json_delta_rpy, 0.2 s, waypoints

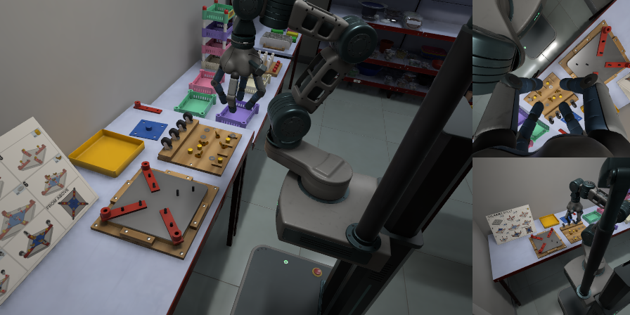R 360 -3 318, 0 0 -100, 100 3 0, 50, tips 0 -34 157, 35 0 157, 0 35 157, -35 0 157. Base. Camera 156 751 754, 19 -75 -63, -95 -31 9

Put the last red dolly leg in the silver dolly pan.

{"arm": {"position": {"x": -0.2, "y": 0.5, "z": -0.1}, "rotation": {"roll": 0.0, "pitch": -0.1, "yaw": 0.0}, "grip": 0.32, "thumb": {"thumb_x": 0.0, "thumb_y": -0.7, "thumb_z": 0.0}, "index": {"index_x": 0.4, "index_y": 0.0, "index_z": 0.0}, "middle": {"middle_x": 0.0, "middle_y": -0.3, "middle_z": -0.1}, "ring": {"ring_x": -0.3, "ring_y": 0.0, "ring_z": 0.0}}, "base": {"forward": -1.9, "left": 0.0, "turn_left": -2.3}}
